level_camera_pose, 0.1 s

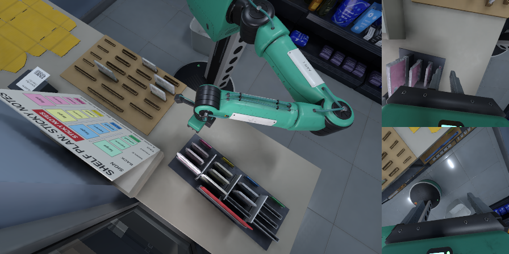R -343 455 999, 0 100 0, -51 0 86, 110. L 83 666 234, 0 100 -1, 59 0 81, 24. Base. Camera 795, 7 94 32, 100 -8 0
R414614500500600500449500586110 L521666308500600499559500581024 B500500500

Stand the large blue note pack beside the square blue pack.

R414614500500600500449501586110 L513667320500600500557500582024
